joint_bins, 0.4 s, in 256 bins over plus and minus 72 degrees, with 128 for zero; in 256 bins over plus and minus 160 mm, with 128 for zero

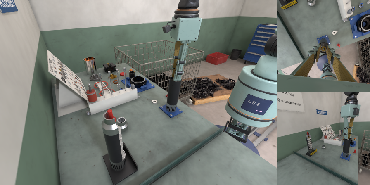R joints 37 24 114 0 41 -167, 552 -389 232, 0 0 -100, -76 -65 0, 28. Torso joints 144. Base. Camera 1116 -163 508, -64 -53 -55, -63 78 -1

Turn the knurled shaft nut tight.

128 128 128 128 127 128 18 128 128 128 128
